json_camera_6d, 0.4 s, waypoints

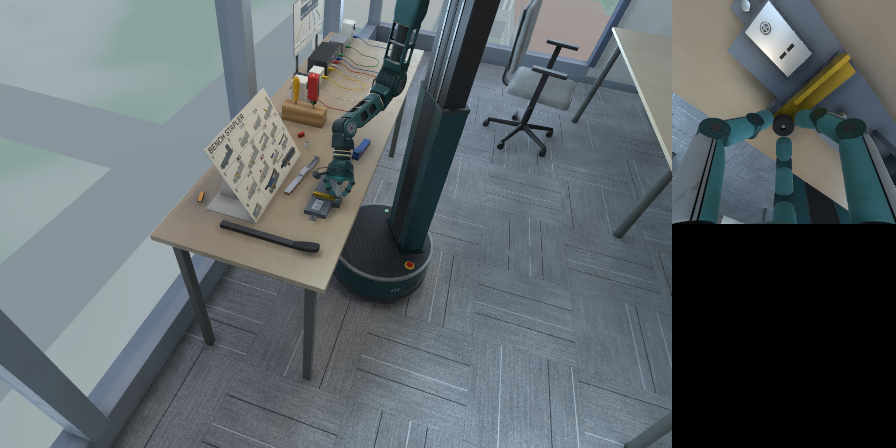R 7 -105 1455, -7 68 73, 5 -72 69, 28, tips 0 -22 153, 19 11 152, -19 11 153. Base. Camera 1024, 7 -69 -72
{"arm": {"position": [0.007, -0.105, 1.455], "rotation": [-0.996, -0.086, -0.016, 0.052, -0.724, 0.688], "gripper": 0.028, "thumb": [0.000, -0.022, 0.153], "index": [0.019, 0.011, 0.152], "middle": [-0.019, 0.011, 0.153]}, "base": [0.000, 0.000, 0.000]}

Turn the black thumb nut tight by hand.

{"arm": {"position": [0.007, -0.105, 1.453], "rotation": [-0.674, 0.504, -0.540, -0.736, -0.526, 0.427], "gripper": 0.028, "thumb": [0.000, -0.022, 0.153], "index": [0.019, 0.012, 0.152], "middle": [-0.019, 0.011, 0.153]}, "base": [0.000, 0.000, 0.000]}
